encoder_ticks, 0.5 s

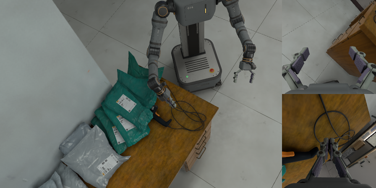R joints 33 25 82 47 -91 12, 637 -290 831, 40 37 -84, 9 89 44, 3. L joints 0 16 112 32 -64 -169, 567 198 771, 69 -32 -65, -7 -92 38, 106. Torso joints 595. Camera 1329 -263 2492, -44 -12 -89, 15 97 -21
2427,2333,2977,2580,1007,2190,3,2044,2226,3326,2416,1321,120,106,595

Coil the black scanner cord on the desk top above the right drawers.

2414,2300,2963,2440,936,2371,0,2044,2226,3326,2416,1321,120,106,595
